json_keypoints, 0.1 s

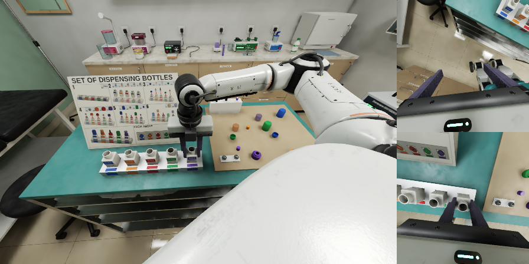R 384 -197 65, 1 1 -100, -54 -84 -1, 39. L 330 310 250, 0 0 -100, 0 -100 0, 128. Base. Head -36 46. Camera 135 -47 481, 56 -41 -72, -59 -81 0
{"right": {"points": [382.8, -197.6, 184.9, 399.5, -171.9, 65.2, 367.5, -221.9, 64.7]}, "left": {"points": [330.3, 310.5, 370.0, 330.4, 236.4, 250.1, 330.2, 384.4, 249.9]}, "base": [0.0, 0.0, 0.000], "head": [-0.627, 0.803]}

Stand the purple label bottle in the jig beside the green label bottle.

{"right": {"points": [382.7, -197.3, 184.9, 402.4, -167.0, 64.9, 363.3, -228.0, 65.0]}, "left": {"points": [330.1, 310.0, 370.2, 330.2, 235.9, 250.3, 330.0, 383.9, 250.2]}, "base": [-0.2, 0.0, 0.000]}
